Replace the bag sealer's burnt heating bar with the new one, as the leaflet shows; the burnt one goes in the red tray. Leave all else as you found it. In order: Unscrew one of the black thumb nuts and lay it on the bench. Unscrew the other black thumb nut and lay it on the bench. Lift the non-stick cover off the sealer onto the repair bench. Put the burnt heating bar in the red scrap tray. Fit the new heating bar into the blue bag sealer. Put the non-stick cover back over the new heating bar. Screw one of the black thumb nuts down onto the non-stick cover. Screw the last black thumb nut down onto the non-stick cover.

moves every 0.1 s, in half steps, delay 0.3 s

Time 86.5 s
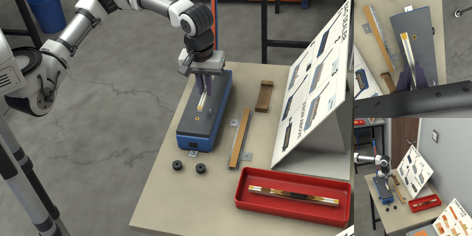C543 R487700489501600500404501527011e422649552

hold
hold
R500500500
R502504501
R501510503
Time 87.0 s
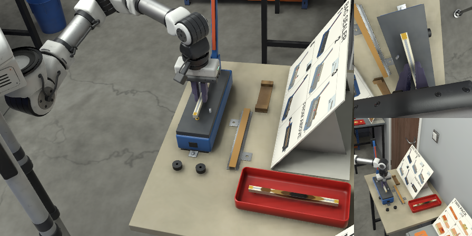C543 R487705490500600500404500527011e422652553

R499512502
R499510502
R500510500
R500512500
R500512500
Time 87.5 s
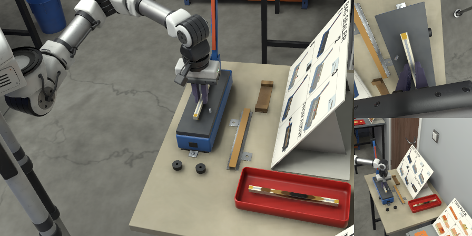C543 R487708490500600500404500527011e422653553

R500510500
R500510500
R500512500
R500500500
hold
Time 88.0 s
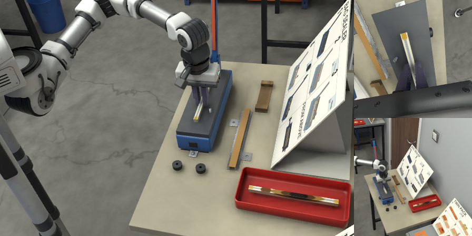C543 R487710490501600500404501527011e422654554

hold
hold
hold
hold
R500500500502500501519
hold
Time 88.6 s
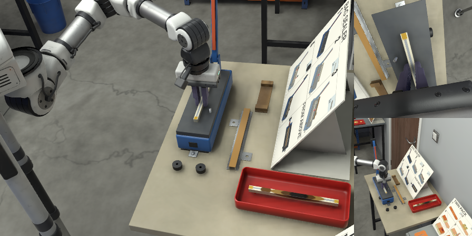C543 R487710490500600500404500527011e422654553

R500500500500500500500
hold
hold
hold
hold
hold
